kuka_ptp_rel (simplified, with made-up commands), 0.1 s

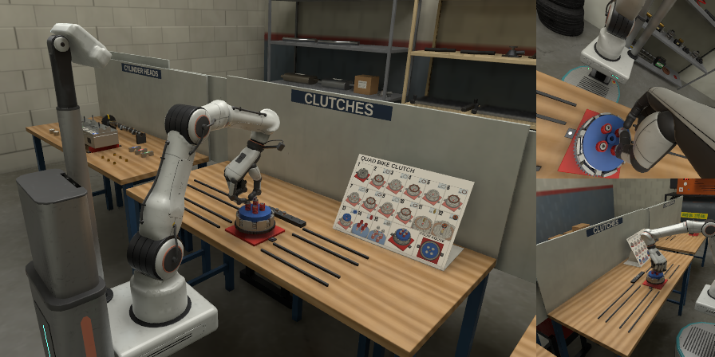R joints -18 19 87 -29 120 167, 507 162 120, 18 -5 -98, -97 18 -18, 0, tips 25 52 154, 26 81 156, 9 62 97, -14 59 85, -31 57 78. Torso joints 389. Base. Camera -380 -932 755, 62 69 -36, 75 -66 2

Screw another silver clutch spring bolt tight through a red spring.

SET_thumb({thumb_x -0.1, thumb_y -1.5, thumb_z 0.5})
SET_index({index_x -0.2, index_y 1.6, index_z 0.5})
SET_little({little_x 0.2, little_y -0.2, little_z 1.0})
